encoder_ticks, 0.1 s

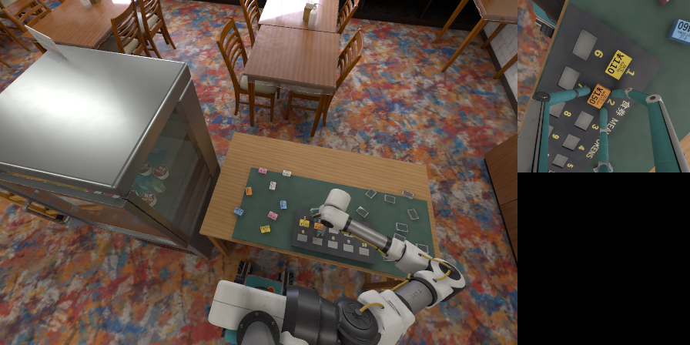R joints 53 57 -78 131 62 -88 72, 413 -207 50, -1 0 -100, 100 0 -1, 45, tips 0 -38 199, 21 12 200, -21 12 200. Torso joints 420. Base. Camera 47 6 1128, 47 11 -88, 23 -97 0
2650,2702,1162,3537,2754,1047,2862,45,0,-38,199,21,12,200,-21,12,200,420,0,0,2048

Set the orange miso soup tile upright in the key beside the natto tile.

2657,2705,1167,3545,2764,1039,2865,46,0,-38,200,22,12,200,-21,12,200,420,0,0,2048
